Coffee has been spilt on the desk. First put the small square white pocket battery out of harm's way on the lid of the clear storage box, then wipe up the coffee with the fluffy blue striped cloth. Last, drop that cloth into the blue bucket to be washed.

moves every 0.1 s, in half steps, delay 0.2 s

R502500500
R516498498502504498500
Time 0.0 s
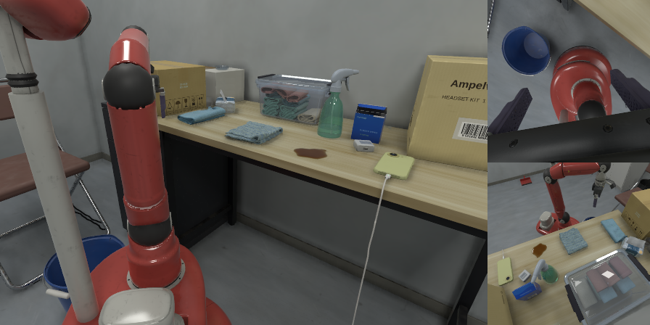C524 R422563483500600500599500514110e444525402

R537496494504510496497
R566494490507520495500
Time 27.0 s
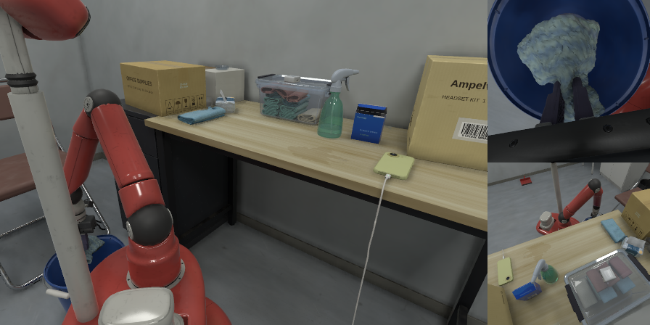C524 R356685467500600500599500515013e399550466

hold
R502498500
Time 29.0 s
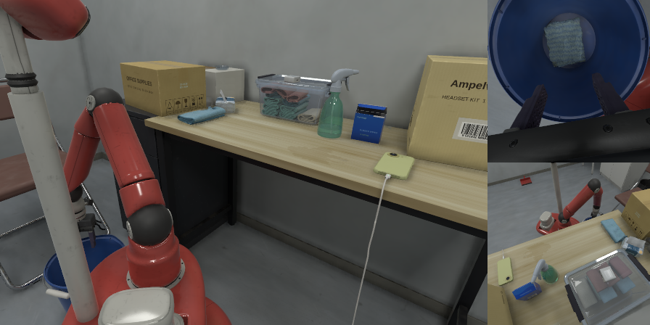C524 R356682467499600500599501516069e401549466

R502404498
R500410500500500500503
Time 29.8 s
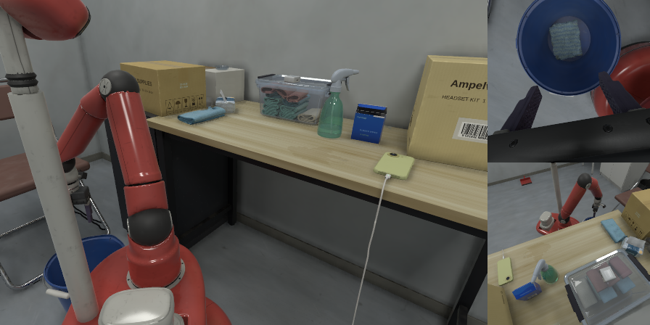C524 R357655467499600500599500516080e418535454

hold
hold
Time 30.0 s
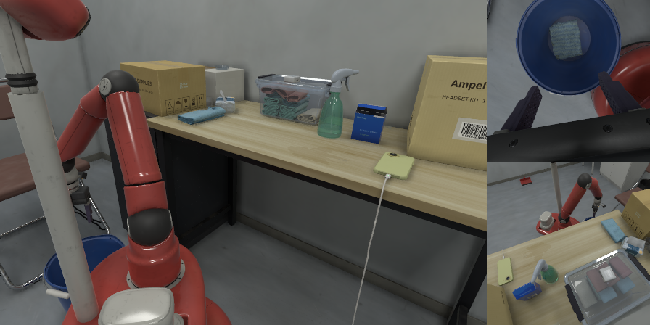C524 R356655467500600500599500516080e418535454

hold
R502498500
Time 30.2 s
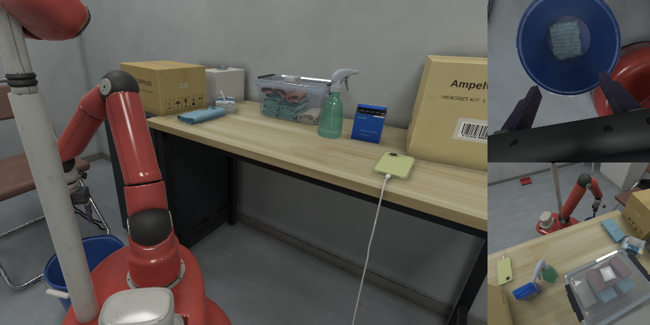C524 R356655467500600500599500516080e418535454

hold
hold
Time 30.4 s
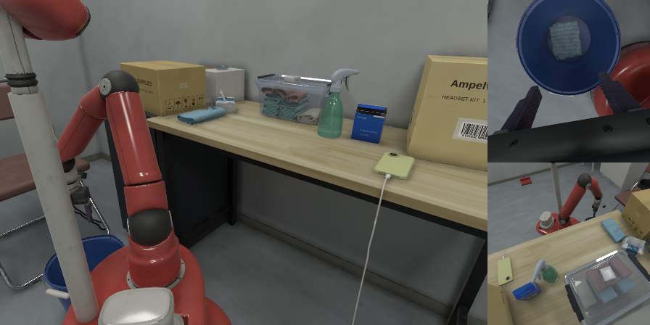C524 R356655467500600500599500516080e418535454

hold
hold
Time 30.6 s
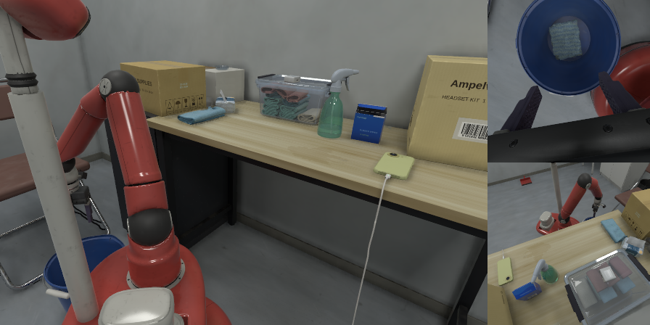C524 R356655467500600500599500516080e418535454

hold
hold
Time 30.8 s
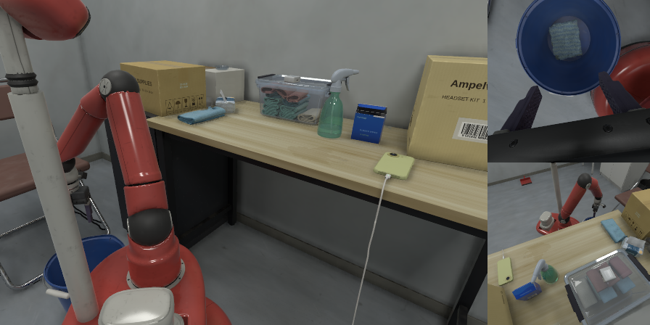C524 R356655467500600500599500516080e418535454

hold
hold
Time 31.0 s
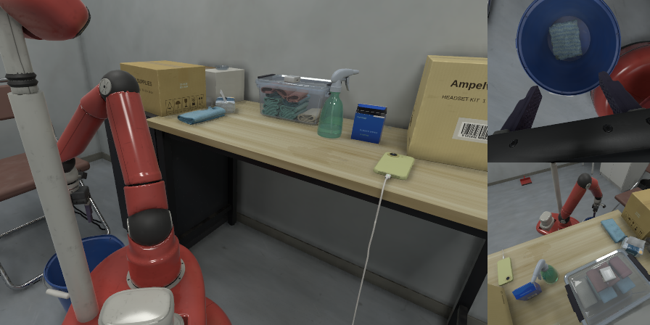C524 R356655467500600500599500516080e418535454

hold
hold
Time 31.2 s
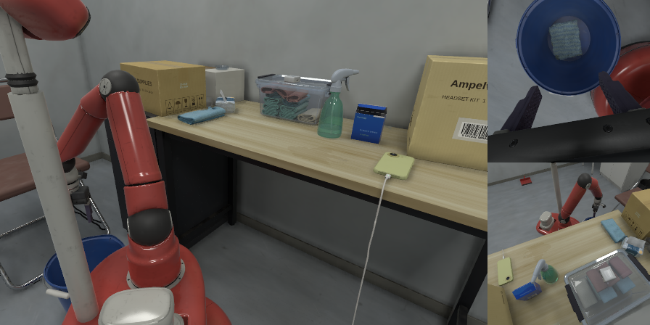C524 R356655467500600500599500516080e418535454

done
